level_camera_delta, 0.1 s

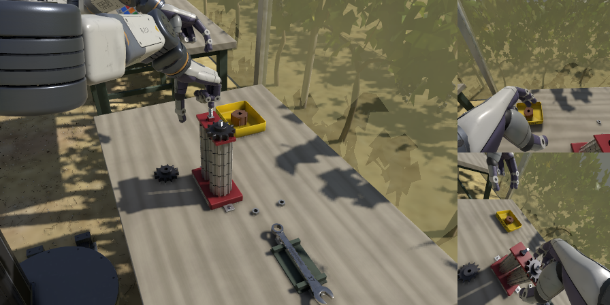R -65 417 702, 1 100 1, 70 -1 71, 46, tips 15 5 124, 15 89 126, 6 43 74, -10 41 65, -22 39 60. L -87 385 962, 36 82 -45, -78 0 -62, 69, tips 15 -5 124, 24 -89 126, 6 -89 125, -10 -40 66, -21 -39 59. Base. Camera 677, 1 61 79, 100 -1 0

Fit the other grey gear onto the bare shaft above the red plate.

R440500507500499500501t500500500i500500500m500500500r500500500l500500500 L500500500500500500499t500500500i500500500m500499500r500500500l500500499 B500500500
